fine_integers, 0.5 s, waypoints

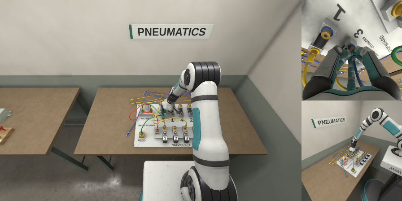R 608 76 79, 6 22 -97, 16 96 23, 6, tips 0 -5 141, 9 -1 144, 10 10 144, -10 10 144, -9 -1 144. Base. Camera 15 186 934, 64 0 -77, 0 -100 0
60833,7557,7946,2634,30671,3555,647,0,-528,14112,899,-117,14408,1013,1006,14419,-986,1016,14369,-857,-123,14441,0,0,0

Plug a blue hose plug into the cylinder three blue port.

60719,7629,7287,2659,30720,3488,3783,0,2143,11640,-3369,1123,9531,-1789,-2473,9833,1701,-2362,9889,3490,1023,9452,10,6,2
